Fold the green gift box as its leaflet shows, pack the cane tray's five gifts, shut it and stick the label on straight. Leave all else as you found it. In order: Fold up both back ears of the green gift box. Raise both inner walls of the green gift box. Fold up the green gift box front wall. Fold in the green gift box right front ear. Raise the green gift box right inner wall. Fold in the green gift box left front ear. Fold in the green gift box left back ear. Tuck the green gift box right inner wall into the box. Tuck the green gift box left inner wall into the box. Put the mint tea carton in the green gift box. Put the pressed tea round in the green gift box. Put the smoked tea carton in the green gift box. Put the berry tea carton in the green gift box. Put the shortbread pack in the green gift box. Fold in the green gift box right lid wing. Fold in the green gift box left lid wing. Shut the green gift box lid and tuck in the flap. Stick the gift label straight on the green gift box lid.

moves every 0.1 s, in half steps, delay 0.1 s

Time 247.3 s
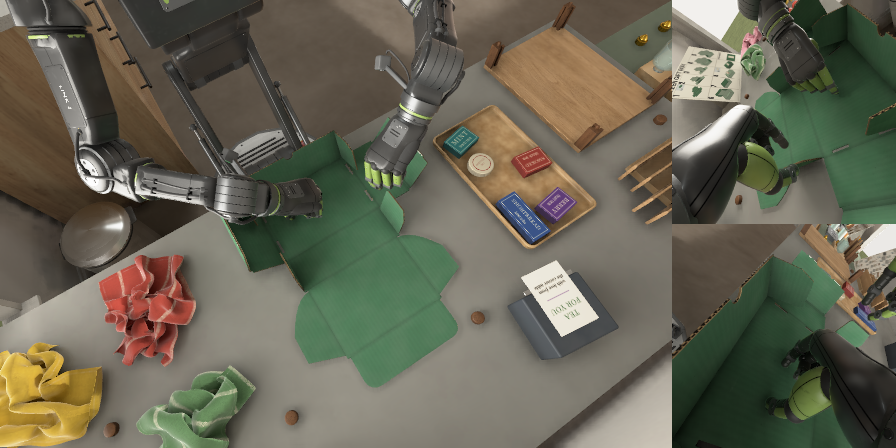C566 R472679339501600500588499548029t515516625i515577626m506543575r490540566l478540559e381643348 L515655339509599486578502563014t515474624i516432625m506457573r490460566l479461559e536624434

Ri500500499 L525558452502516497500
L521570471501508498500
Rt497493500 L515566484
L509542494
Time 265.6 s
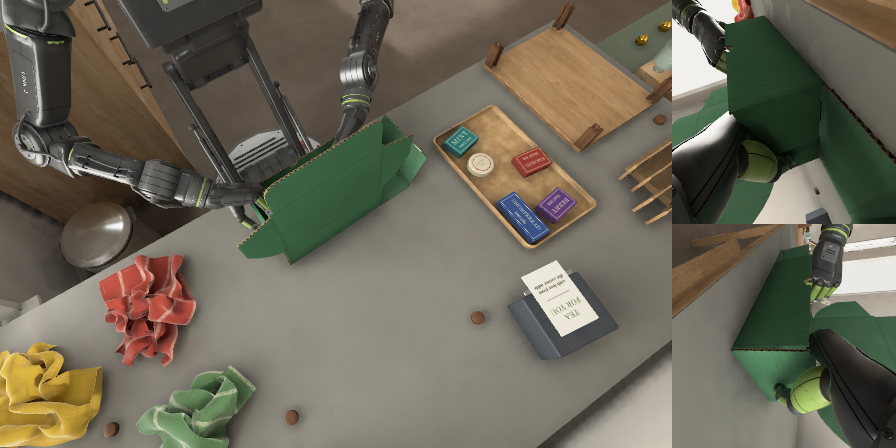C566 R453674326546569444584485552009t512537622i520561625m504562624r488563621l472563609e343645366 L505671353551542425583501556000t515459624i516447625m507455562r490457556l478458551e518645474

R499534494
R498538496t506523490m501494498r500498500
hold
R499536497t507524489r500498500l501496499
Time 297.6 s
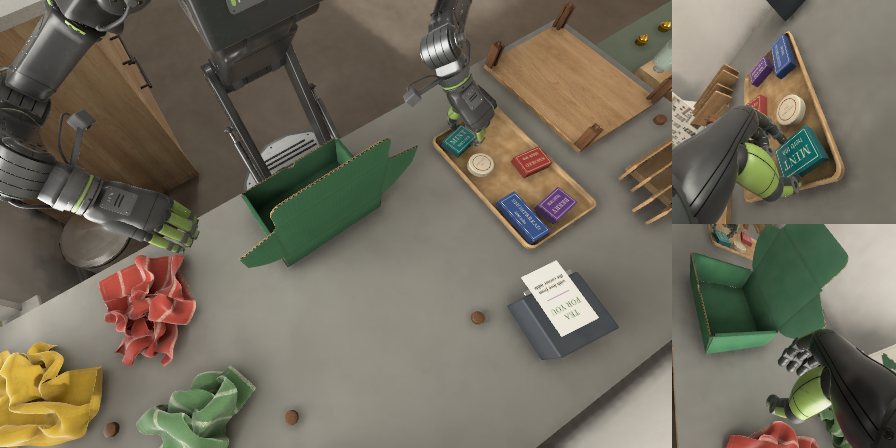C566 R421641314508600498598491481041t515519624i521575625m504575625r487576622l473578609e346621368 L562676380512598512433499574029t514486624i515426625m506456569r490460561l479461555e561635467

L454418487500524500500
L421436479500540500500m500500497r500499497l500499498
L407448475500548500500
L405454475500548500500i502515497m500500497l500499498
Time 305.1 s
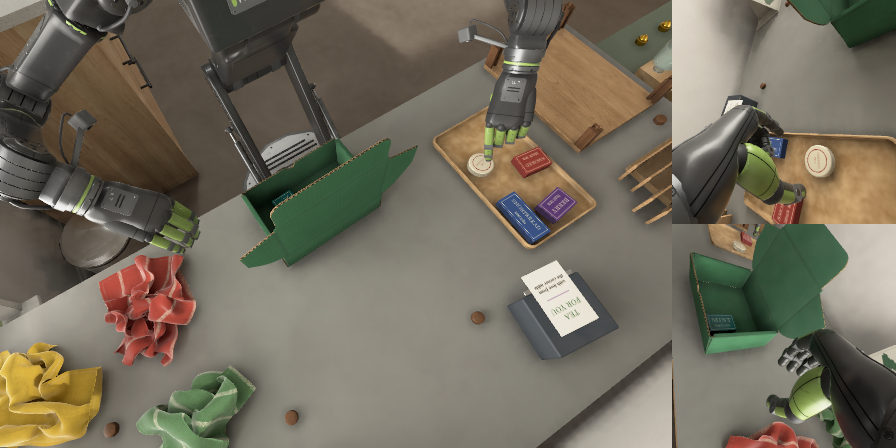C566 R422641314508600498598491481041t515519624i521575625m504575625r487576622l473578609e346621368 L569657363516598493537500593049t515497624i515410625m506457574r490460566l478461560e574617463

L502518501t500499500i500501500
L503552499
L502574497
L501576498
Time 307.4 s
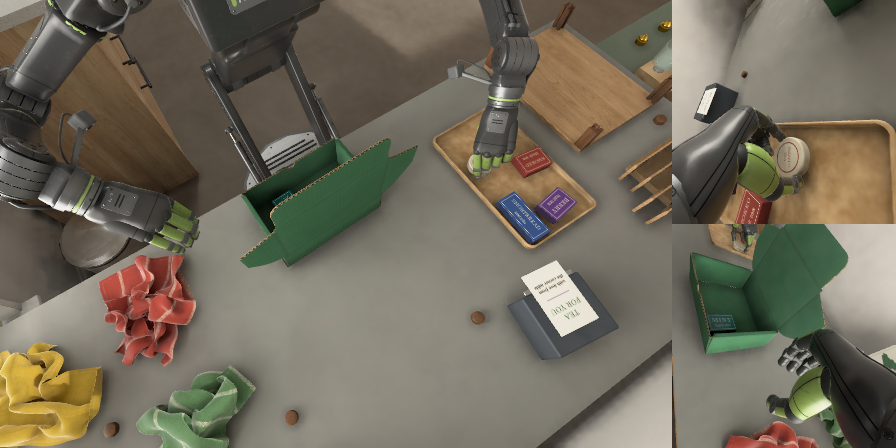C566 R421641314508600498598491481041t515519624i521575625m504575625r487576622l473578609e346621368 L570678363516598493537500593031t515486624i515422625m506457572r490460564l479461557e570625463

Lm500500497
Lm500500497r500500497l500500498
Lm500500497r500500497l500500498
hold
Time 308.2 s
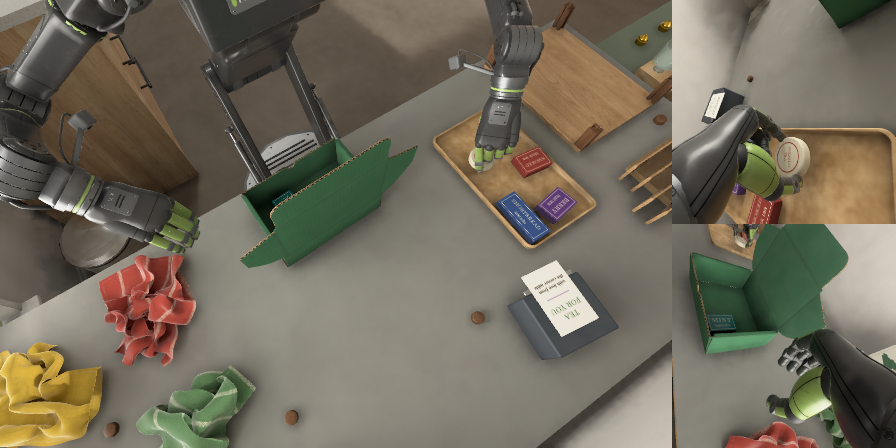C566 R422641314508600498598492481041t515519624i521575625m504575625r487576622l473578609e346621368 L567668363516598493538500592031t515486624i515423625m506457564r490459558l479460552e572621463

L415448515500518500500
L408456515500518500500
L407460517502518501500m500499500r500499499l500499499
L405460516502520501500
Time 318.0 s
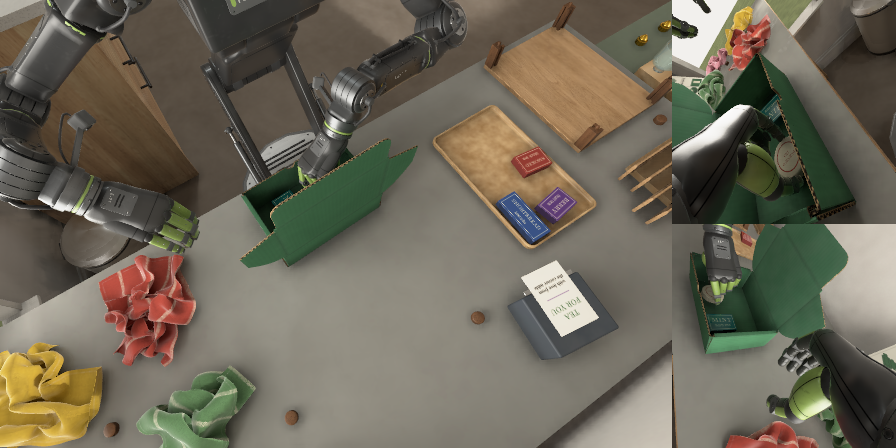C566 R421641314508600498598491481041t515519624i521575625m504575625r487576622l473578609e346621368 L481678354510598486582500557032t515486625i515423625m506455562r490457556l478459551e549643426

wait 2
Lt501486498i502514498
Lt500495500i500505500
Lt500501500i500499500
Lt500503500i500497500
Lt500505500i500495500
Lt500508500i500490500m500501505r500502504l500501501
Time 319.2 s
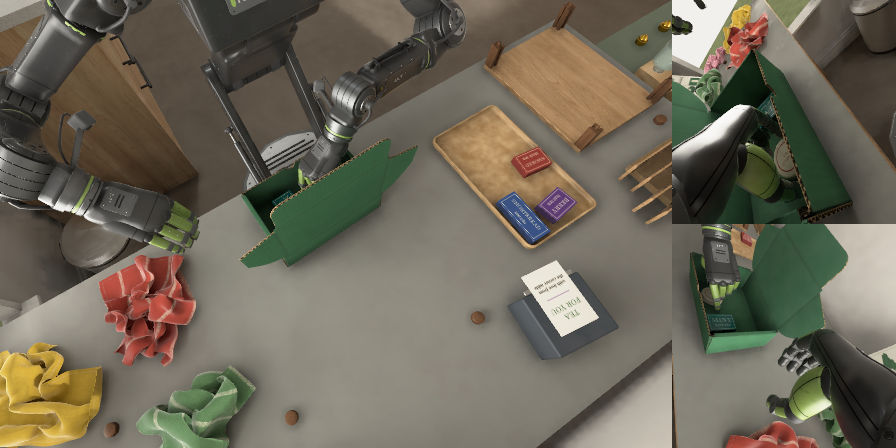C566 R421641314508600498598491481041t515519624i521575625m504575625r487576622l473578609e346621368 L481679354510598486582500557045t515494625i515412626m506457569r490459561l478460555e548643427

L502490501500498500500t500499500r500500502
L502452501500488500500r500500502l501500502
L502410501500476500500
L505392503500468500500r500500502l500500502
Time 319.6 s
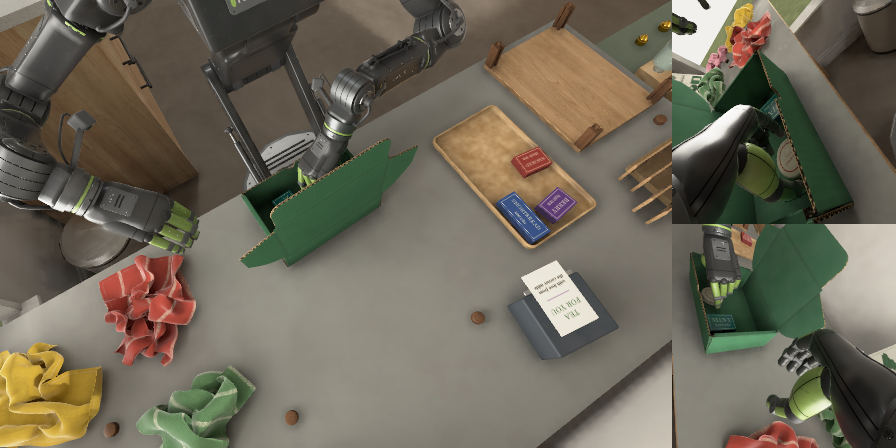C566 R421641314508600498598491481041t515519624i521575625m504575625r487576622l473578609e346621368 L481675354511598486580500560044t515493625i515413626m506457574r490459564l478460557e548643426

L515394507500466500500l500500502
L546418517500464500500
L576444529500464500500
L595470536500466500500
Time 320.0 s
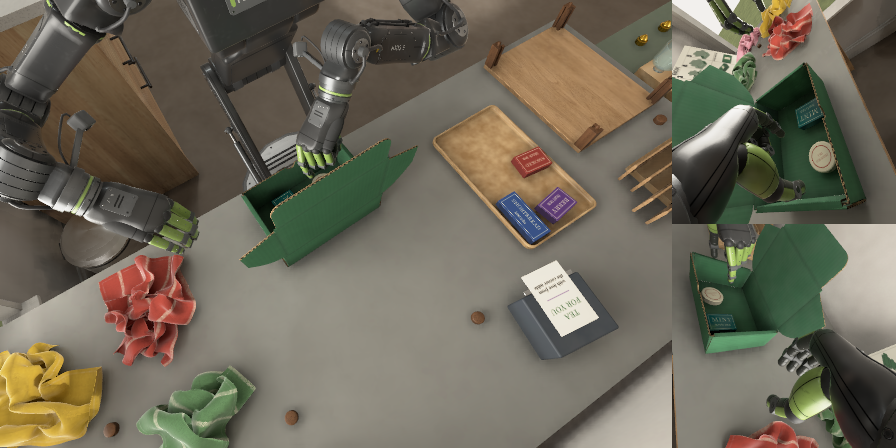C566 R421641314508600498598491481041t515519624i521575625m504575625r487576622l473578609e346621368 L485655356513598489563500578044t515493625i515413626m506457574r490459566l478461559e549640421

L603486539501468498500
L603492539501470498500
L603494539501470498500
L601494535500470500500
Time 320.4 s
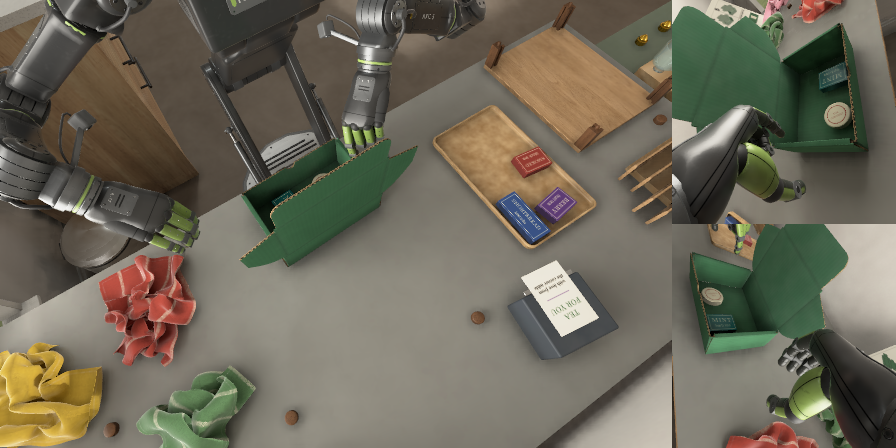C566 R421641314508600498598491481041t515519624i521575625m504575625r487576622l473578609e346621368 L509650364516598493540500592044t515493625i515413626m506457574r490459566l478461560e562635440

L605496528500468500500t500499500
L607500518501468498500t500494500i500506500m500500499r500500498l501500499
L610506506501470498500t500497500i500502500m499500500r500500499l501500500
L611508497500470500500t500491500i500508500m500500498r500500498l500500498
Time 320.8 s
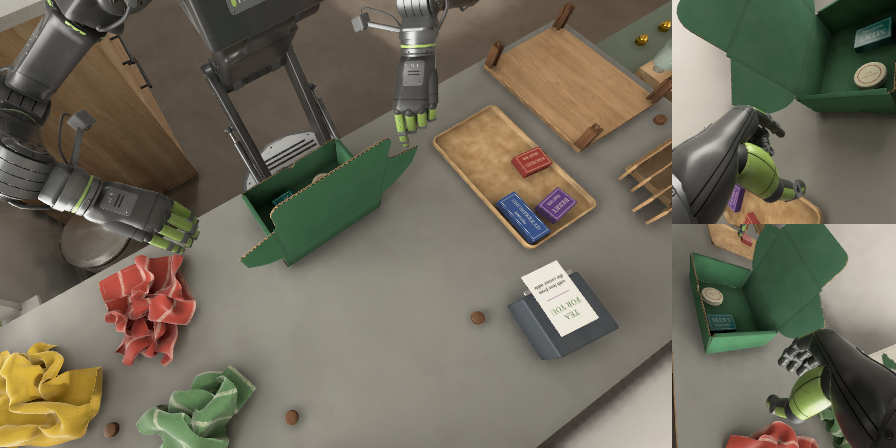C566 R421641314508600498598491481041t515519624i521575625m504575625r487576622l473578609e346621368 L529650369517599497520500598042t515492625i515414626m506457574r490459566l479461559e567630452

L610510491500470500500t500504500i500497500m500500501r500500501l500500501
L609510488498470499500
L609510488499470497500
L608510490501468498500
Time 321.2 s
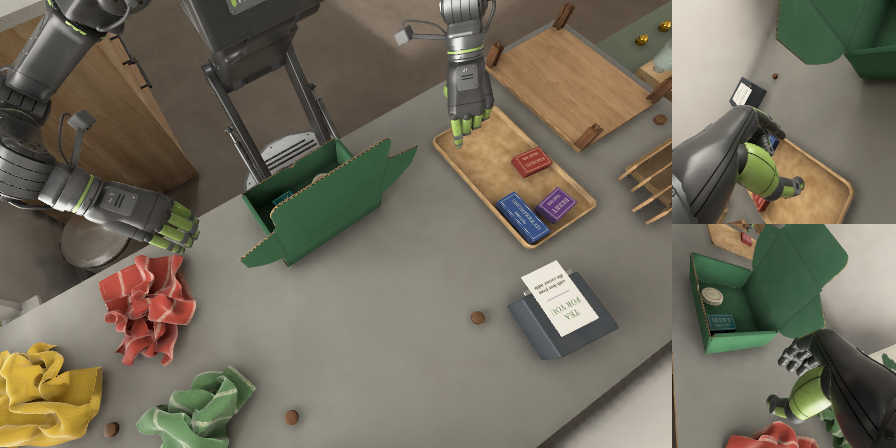C566 R421641314508600498598491481041t515519624i521575625m504575625r487576622l473578609e346621368 L553652367517599500498500600040t515491625i515415626m506457574r490460566l479461559e570626460

L609508488498468499500
L606508489498470499500
L606510489498470499500
L602510489500472500500
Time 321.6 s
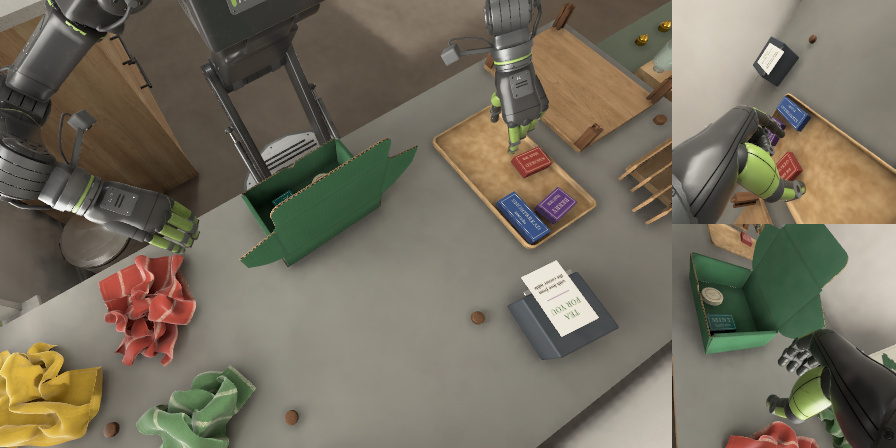C566 R421641314508600498598491481041t515519624i521575625m504575625r487576622l473578609e346621368 L576654364516599505474500597043t515493625i515413626m506457574r490459566l479461560e571624459

L591508491501474498500
L554502496499484497500
L517500499
hold
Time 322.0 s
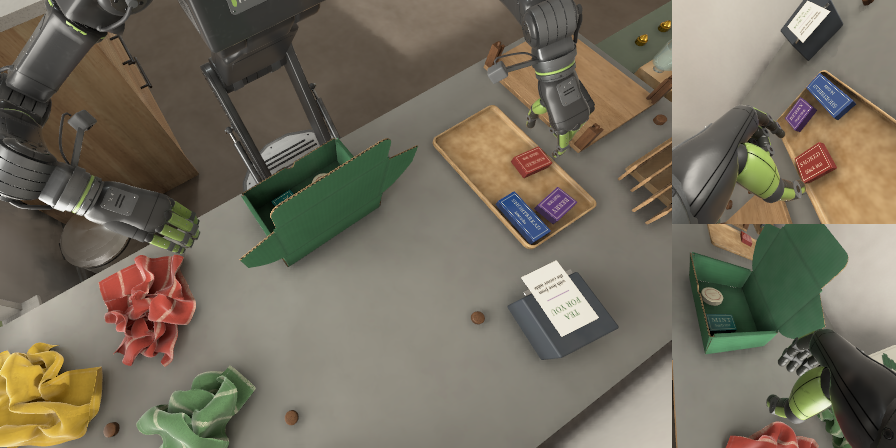C566 R422641314508600498598492481041t515519624i521575625m504575625r487576622l473578609e346621368 L594656362515599508458499591043t515493625i515413626m506457574r490459566l479461560e572624455

hold
hold
L499498502
L499498502
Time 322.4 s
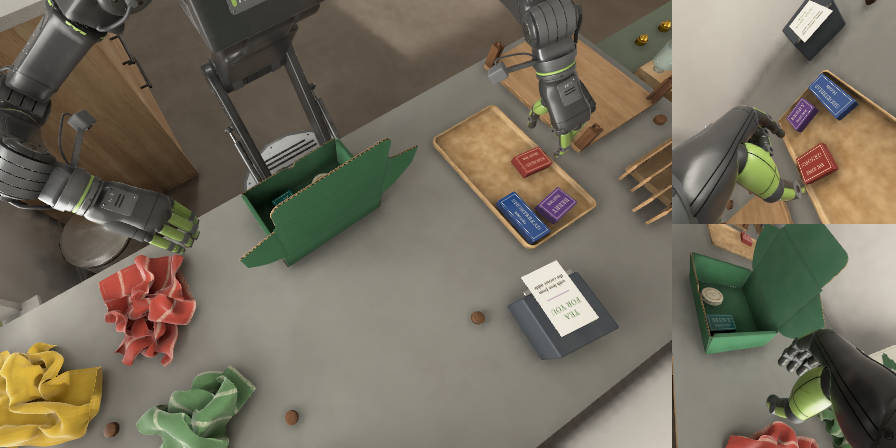C566 R422641314508600498598491481041t515519624i521575625m504575625r487576622l473578609e346621368 L594656362516598507458500591043t515493625i515413626m506457574r490459566l479461560e571624455

hold
L499498502
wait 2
L497534501500502500500t500497500i500501500l500500499
L497568501500504500500t500492500i500506500m500500498r500500498l500500498
L498580503500504500500t500497500i500501500m500500499r500500499l500501500
L501570503500504500500t500502500m500500501r499500500
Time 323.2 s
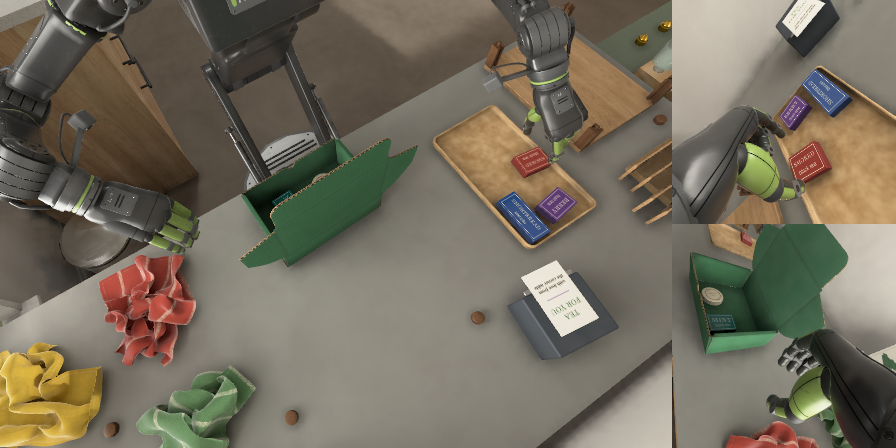C566 R421641314508600498598491481041t515519624i521575625m504575625r487576622l473578609e346621368 L594664361516598507459500591040t515491625i515415626m506457574r490459566l479460559e570626456

L499558502m500500501r500500501l500500501
L499542502
L499522502
hold
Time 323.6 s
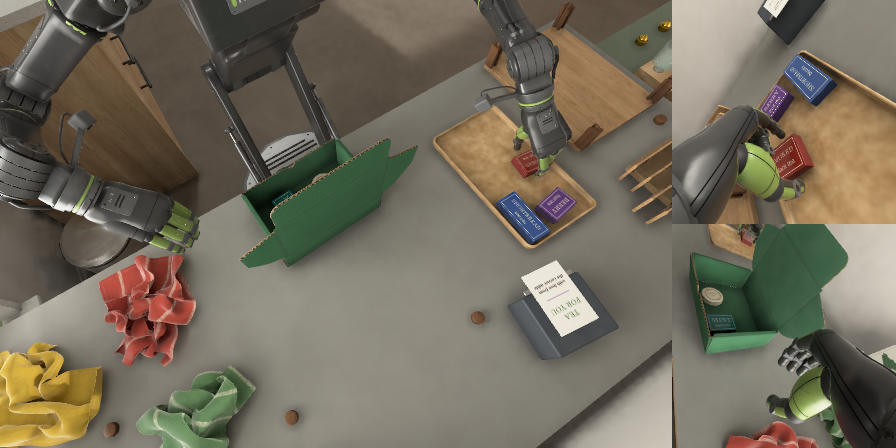C566 R422641314508600498598491481041t515519624i521575625m504575625r487576622l473578609e346621368 L594677362516598507461499592041t515492625i515415626m506457574r490460566l479461560e567630456

hold
Lt500496500i500503500
hold
Lt500496500i500503500
Lt500496500i500504500
Li500504500
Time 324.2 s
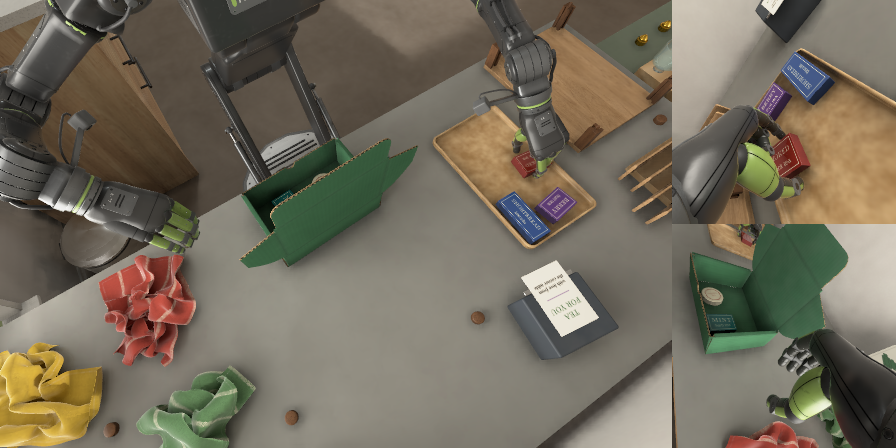C566 R421641314508600498598491481041t515519624i521575625m504575625r487576622l473578609e346621368 L594678362516598507461500592036t515489625i515418626m506457574r490459566l479461560e567631456

Lt500497500i500504500
Lt500497500i500505500
Lt500496500i500505500
Lt500501500i500501500
Lt500495499i500505499l500500499
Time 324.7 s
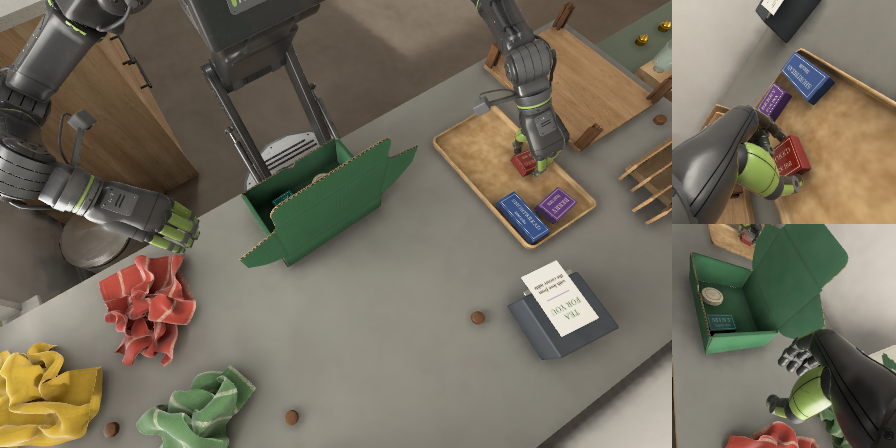C566 R421641314508600498598491481041t515519624i521575625m504575625r487576622l473578609e346621368 L594678362516598507461500592031t515486625i515423626m506457574r490459566l479461560e567631456

Lt501489498i501511498m500500497r500500497l500500497
Lt501484498i501515497l501500497
Lm500500497
Lt501484498i502515497m500500497r500500497l501499498
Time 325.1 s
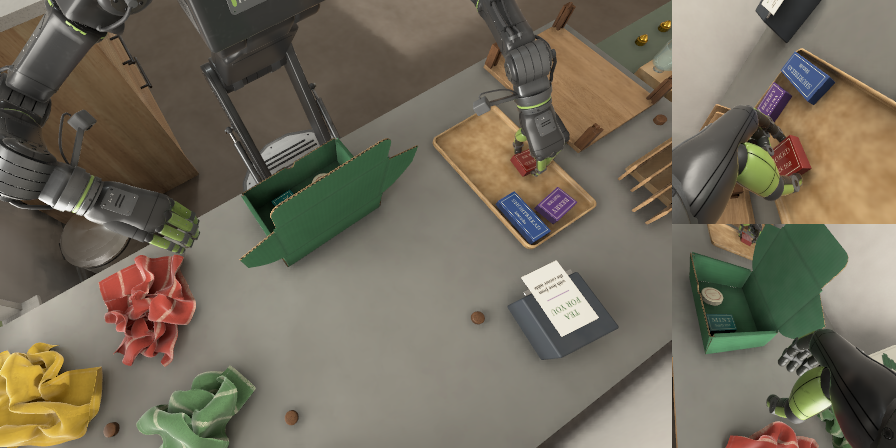C566 R422641314508600498598491481041t515519624i521575625m504575625r487576622l473578609e346621368 L594678362516598507461500592028t515484624i515424625m506456571r490460563l479461557e567631456

Lm500500497l501499498
Lm500500497r500500497l500500498
Lm500500497r500500497l500500498
hold
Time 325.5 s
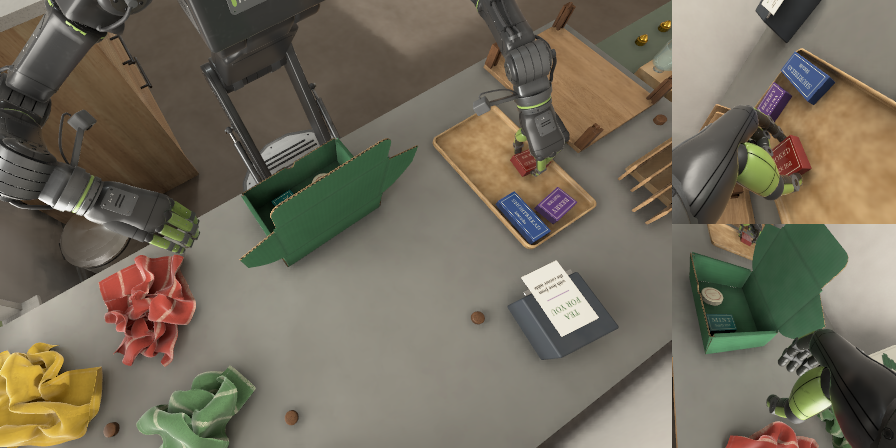C566 R421641314508600498598491481041t515519624i521575625m504575625r487576622l473578609e346621368 L594678362516598507461500592028t515484624i516425625m506456568r491460560l479460555e567631456

Lm500500497r499499497l500499498
L499492502
L489454502500502500500m500500497l500499498
L476418504500506500500
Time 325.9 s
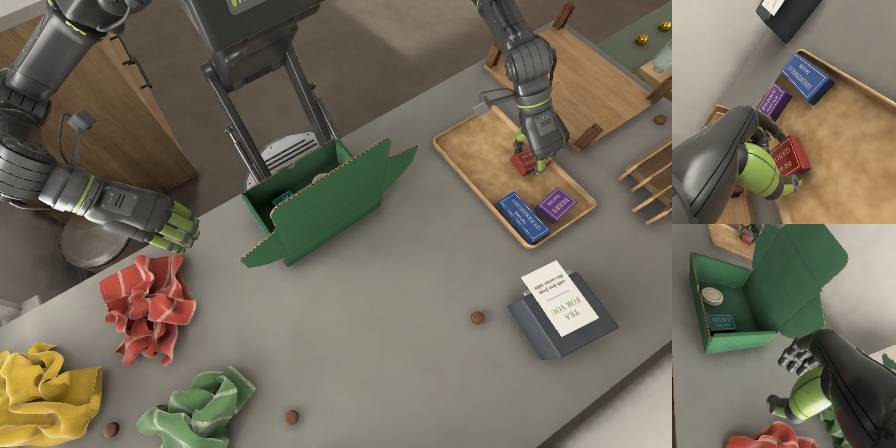C566 R422641314508600498598491481041t515519624i521575625m504575625r487576622l473578609e346621368 L594676362516598507461499592028t515484624i516425625m506456565r490459557l479459552e567630456

L444426507500516500500m500499498r500499499l500499499
L410452512500526500500
L393468515500532500500
L392472514502532501500r500499499
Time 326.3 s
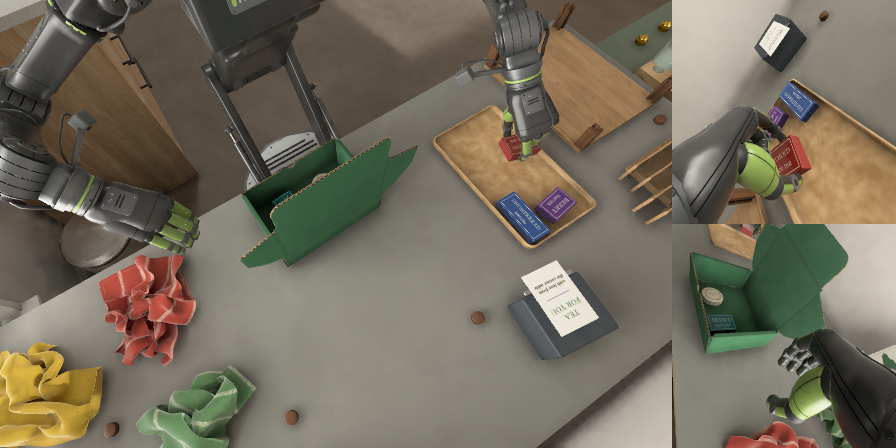C566 R421641314508600498598491481041t515519624i521575625m504575625r487576622l473578609e346621368 L579663363518598504474500597029t515484624i516425625m506455563r490458557l478458551e569627460

L392474514502532501500
L392474514501532503500
L393474515501532503500
L393472513500532500500
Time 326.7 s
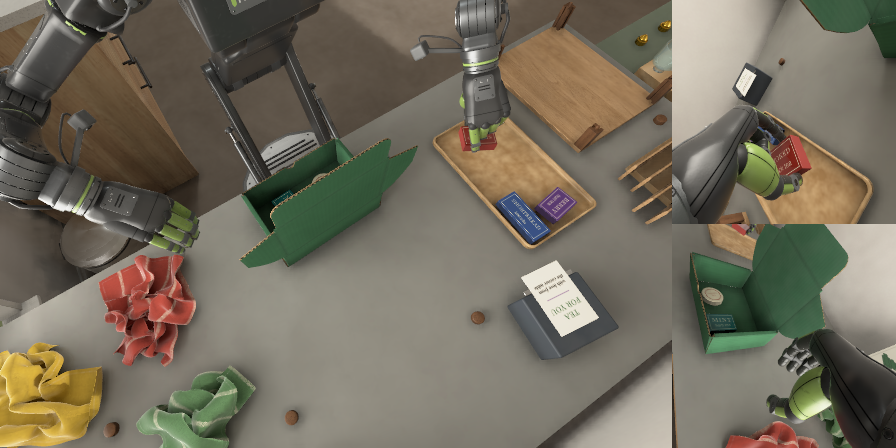C566 R421641314508600498598491481041t515519624i521575625m504575625r487576622l473578609e346621368 L553656367518598500501500600029t515484624i516425625m506455562r490457556l478458551e569627461

L393472513500532500500
L392474510501532503500
L392476498501534503500
L396482481502534501500
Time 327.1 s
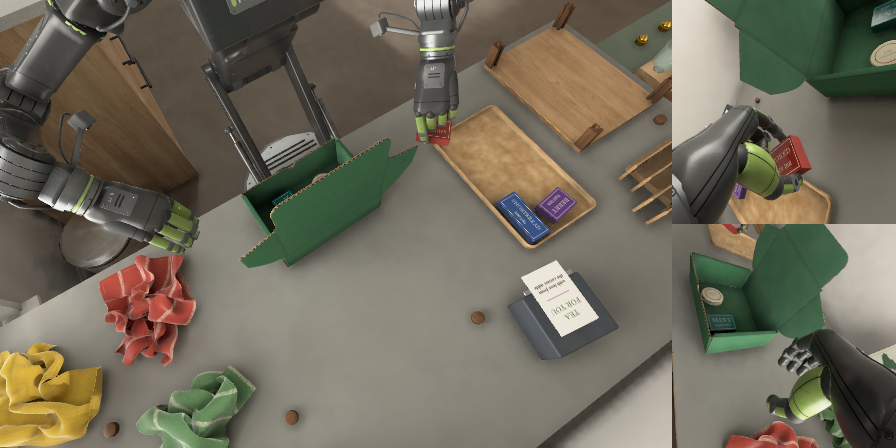C566 R421641314508600498598491481041t515519624i521575625m504575625r487576622l473578609e346621368 L533651369517598496522500598029t515484624i516425625m506455562r490457556l478458551e568629457

L401490461502532501500
L407496446500532500500
L412500437499532502500
L414500434499532502500
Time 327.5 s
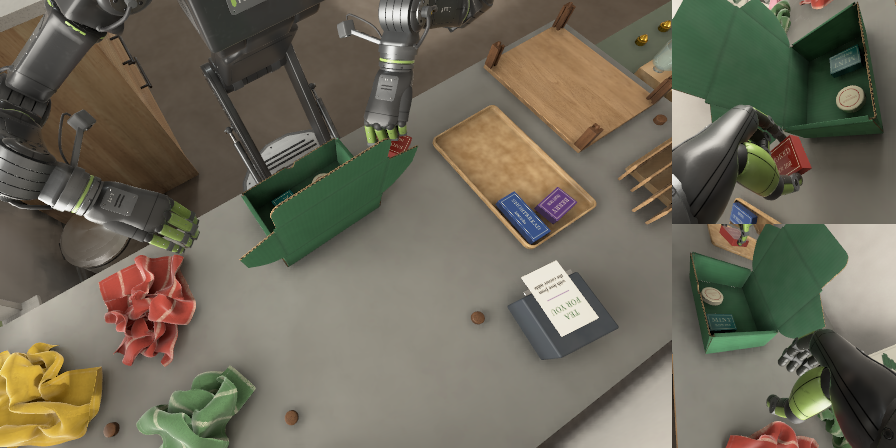C566 R421641314508600498598491481041t515519624i521575625m504575625r487576622l473578609e346621368 L511650360516598492545499589029t515484624i516425625m506455562r490457556l478458551e562635438

L414500434499532502500
L413500436499532502500
L413500436499532502500
L413500436499530502500
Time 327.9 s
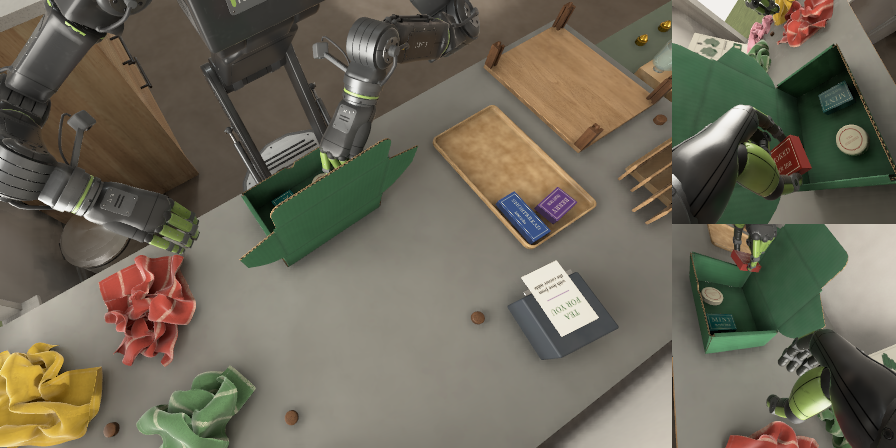C566 R421641314508600498598492481041t515519624i521575625m504575625r487576622l473578609e346621368 L492650345514598489565499576029t515484624i516425625m506455562r490457556l478458551e552635418

L413500436499530502500
L417506436499530502500
L435528449499522502500
L454550468499512502500
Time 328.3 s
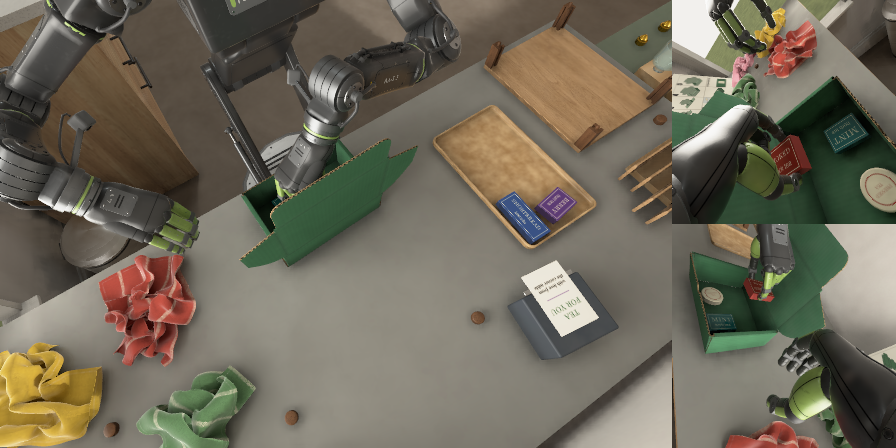C566 R421641313508600498598491481041t515519624i521575625m504575625r487576622l473578609e346621368 L473652331511599487580499560029t515484624i516425625m506455562r490457556l478458551e539632402

L476538485
L495514497497502501500
hold
hold
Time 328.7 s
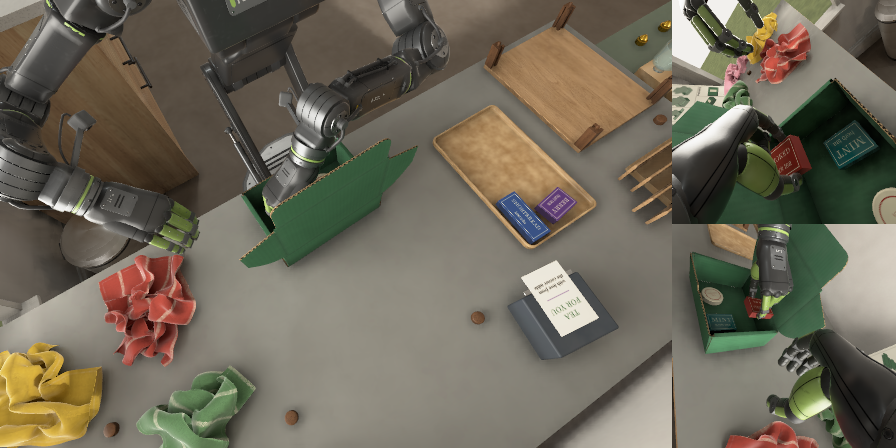C566 R421641314508600498598491481041t515519624i521575625m504575625r487576622l473578609e346621368 L469658328511598486583499556029t515484624i516425625m506455562r490457556l478458551e534633399

hold
hold
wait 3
L502530504t502485498i500514498
L502562504
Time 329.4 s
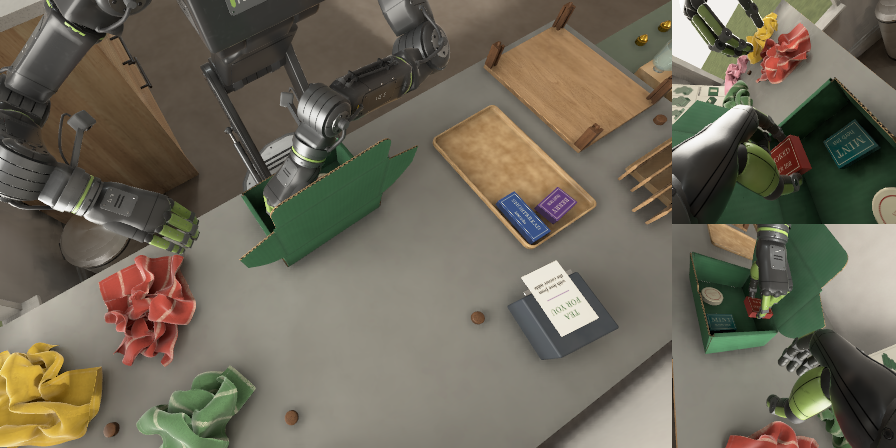C566 R421641314508600498598491481041t515519624i521575625m504575625r487576622l473578609e346621368 L469659328510598485583500556029t515484624i516425625m506455562r490457556l478458551e534634400

L502574504
L501566506
L501554506
L501540503
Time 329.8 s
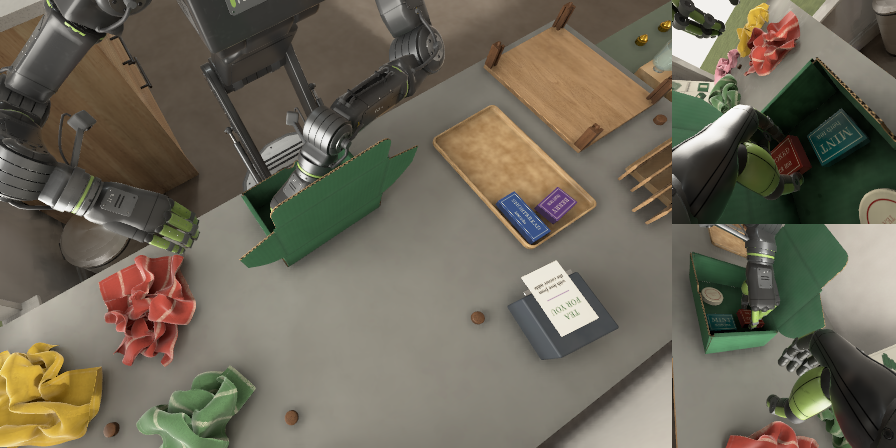C566 R421641314508600498598491481041t515519624i521575625m504575625r487576622l473578609e346621368 L469673328510598486583500556029t516484624i514424626m506455562r490457556l478458551e533638404

L501520503
hold
hold
hold
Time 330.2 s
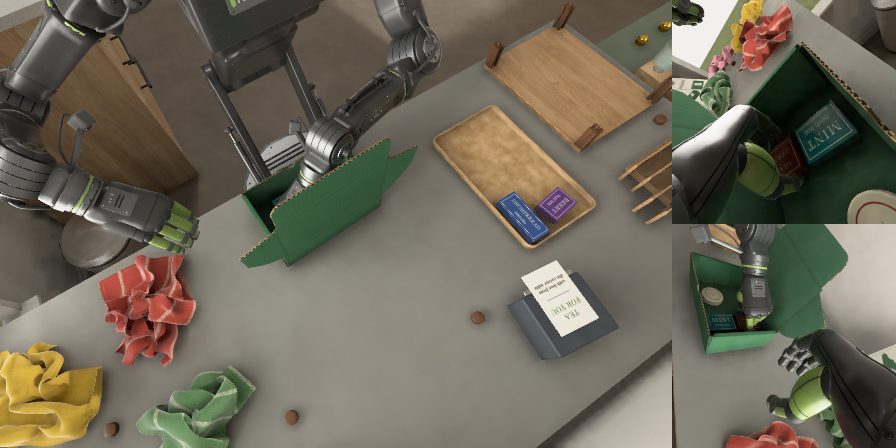C566 R421641314508600498598491481041t515519624i521575625m504575625r487576622l473578609e346621368 L469678328510598485583500556030t516484624i514424626m506455562r490457556l478458551e532640406

Lt500492499i501508499
Lt500499500i500500501
Lt500502500i500498500
Lt500504500i500496500
Lt500507500i500493499m500501503r500501502l500501501
Li501493500m500501507r500503503l500500503
Lt500502500i501496500m500502507r500502506l500501504
Lt499500500i501500500m500500506r500501504l501503504
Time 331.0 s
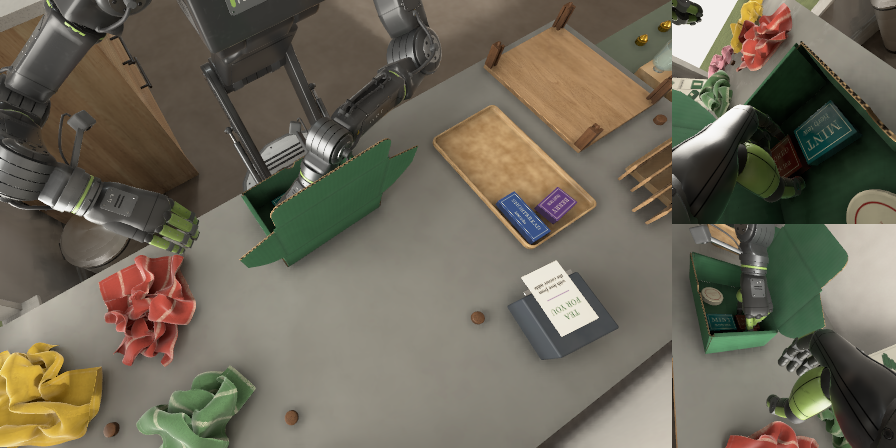C566 R421641314508600498598491481041t515519624i521575625m504575625r487576622l473578609e346621368 L469678328510598486583500557039t516490625i514417625m506456566r490459558l478459552e532640406

Lm500500505r500500503l501502505
Lm500499504r500500502
L500474500500492500500r500500502
L500430500500482500500r500500502l500500502
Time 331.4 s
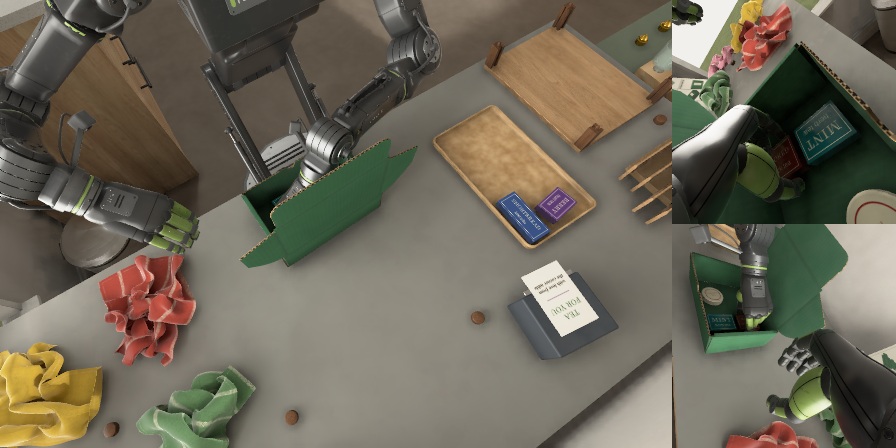C566 R421641314508600498598491481041t515519624i521575625m504575625r487576622l473578609e346621368 L469678328510598486582500557039t515491625i515416625m506457573r490460562l479461558e532640406

L502396504500474500500r500500502
L511390509500468500500r500500502
L530408524500466500500
L555438544500466500500r500500501
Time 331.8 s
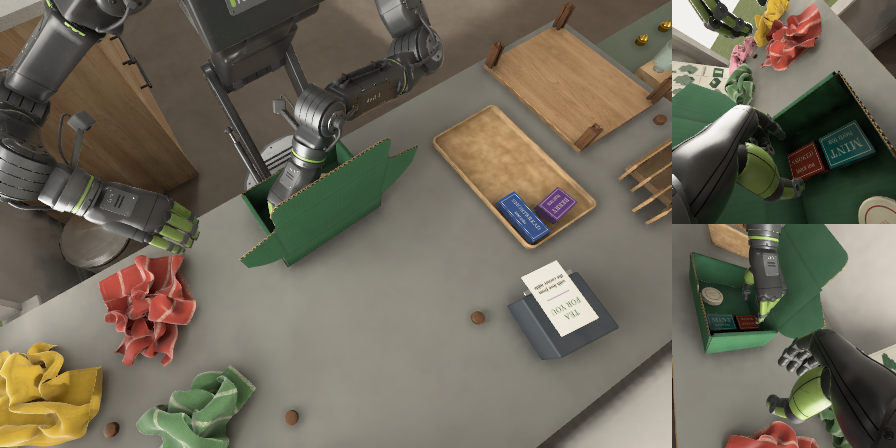C566 R421641314508600498598491481041t515519624i521575625m504575625r487576622l473578609e346621368 L471657329513598488569500572039t515491625i515417625m506456574r490460565l478461560e534636402

L576466560500466500500
L586484566500468500500
L589492568501472498500
L587496569501472498500
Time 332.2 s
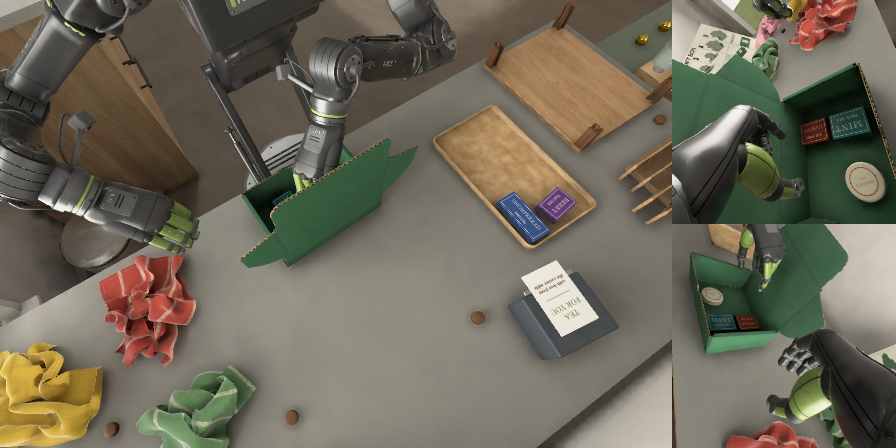C566 R422641314508600498598491481041t515519624i521575625m504575625r487576622l473578609e346621368 L487651341515598490549501587039t515491625i515417625m506456574r490460566l478461560e544639414

L587496569503472499500
L588496567503472499500
L588498567501470498500
L587498569501470498500
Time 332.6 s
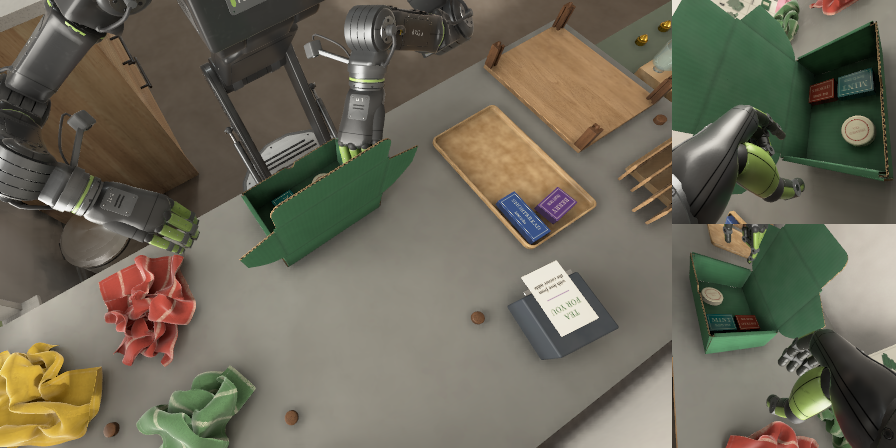C566 R421641314508600498598491481041t515519624i521575625m504575625r487576622l473578609e346621368 L504650354516599494532501595039t515491625i515417625m506456574r490460566l478461560e552640426

L591496562501472498500t500503500i500496500
L598498548501470498500
L600502521500468500500i500497500
L602504491502470501500
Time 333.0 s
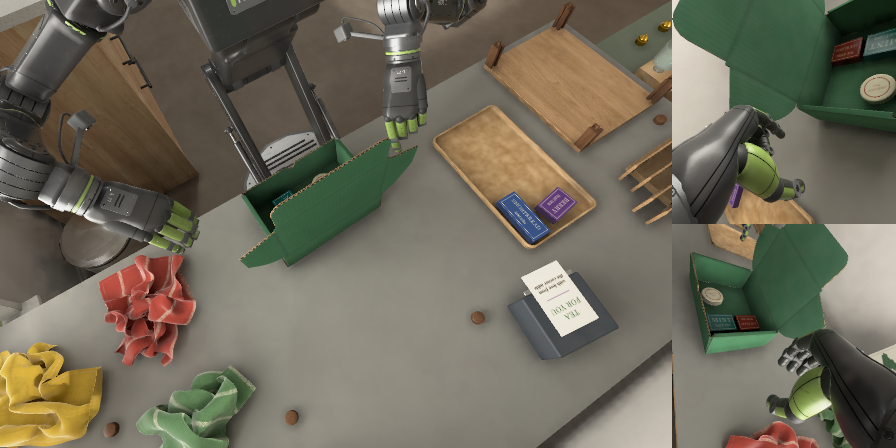C566 R421641314508600498598491481041t515519624i521575625m504575625r487576622l473578609e346621368 L524650366518598498510500599042t515492625i515414626m506456574r490460566l478461560e561637444

L604506471503470499500
L602508458501470498500
L599508456498472499500
L599508456498472499500
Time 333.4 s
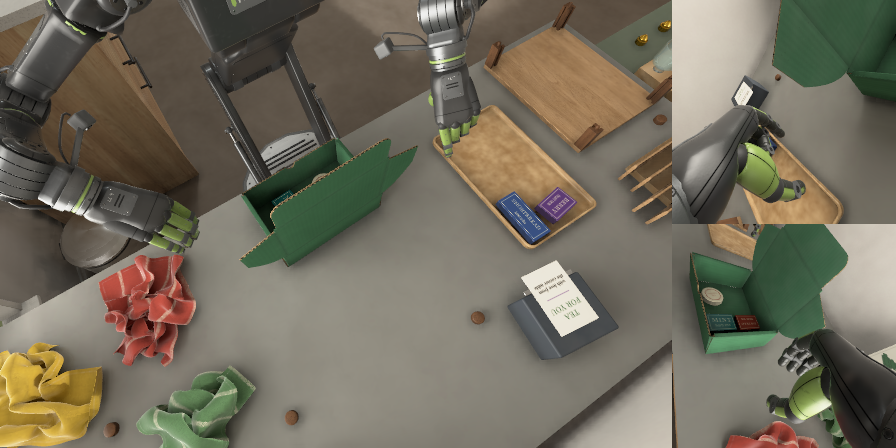C566 R421641314508600498598491481041t515519624i521575625m504575625r487576622l473578609e346621368 L546651361517599503487499599044t515493625i515413625m506456574r490460566l478461560e564633448

L599508456498472499500
L597508455498472499500
L598508453499470497500
L597508455499470497500
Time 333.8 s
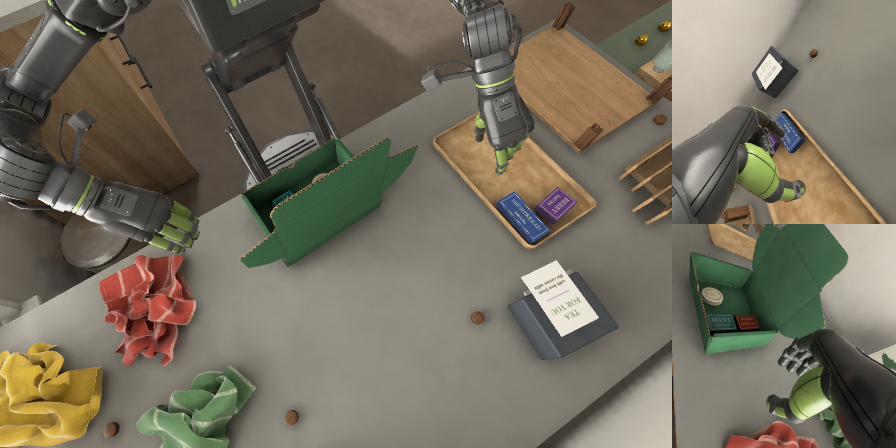C566 R421641314508600498598491481041t515519624i521575625m504575625r487576622l473578609e346621368 L567653351516599506467499594044t515493625i515413625m506456574r490460566l478461560e565632442

L599506456498472499500
L599506456498472499500e501476446
L594508456499472497500e499472442
L589508460499474497500
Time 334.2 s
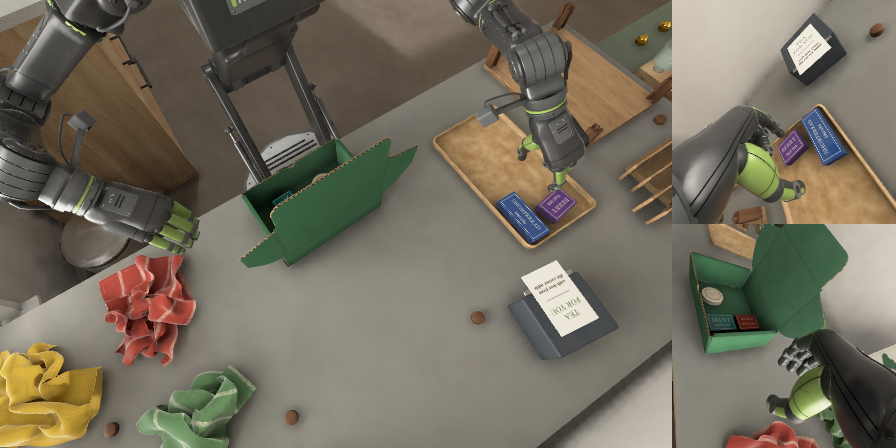C566 R421641314508600498598491481041t515519624i521575625m504575625r487576622l473578609e346621368 L591655339514599510445499583044t515493625i515413625m506456574r490460566l478461560e565626427

L564504470498480499500
L530500486
hold
hold
